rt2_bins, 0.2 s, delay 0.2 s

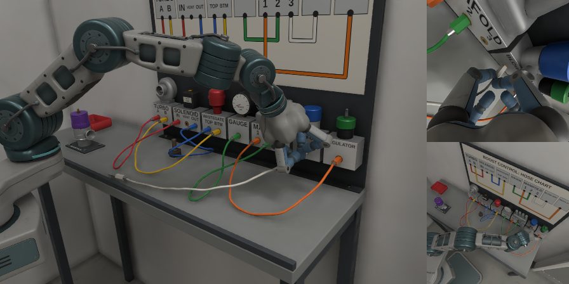R 691 -292 90, 55 -5 -83, 22 -95 21, 19, tips 0 -18 161, -5 0 146, 0 20 124, -21 0 124. Base. Camera 63 -770 431, 57 74 -36, 78 -63 -5

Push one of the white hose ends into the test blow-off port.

0 126 127 128 128 128 128 248 128 130 126 131 128 129 128 128 128 128 128 128 128 128 128
